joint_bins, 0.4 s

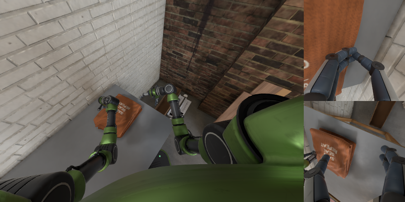R joints 4 4 106 58 -80 118, 547 -109 164, 18 37 -91, -41 -82 -41, 124, tips 0 -71 146, 12 71 146, -12 70 147. L joints -8 13 80 -59 -64 -108, 641 281 78, 26 32 -91, 57 72 41, 0, tips 0 3 145, 12 -2 146, -12 -2 146. Torso joints 687. Base. Head -15 58. Camera 101 -18 878, 51 -14 -85, -26 -97 0

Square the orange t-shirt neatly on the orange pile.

128 128 128 128 128 128 251 128 128 128 128 128 128 128 128 128 131 123 145 134 124 115 0 128 128 128 128 128 128 128 128 128 128 128 128 128 128 128
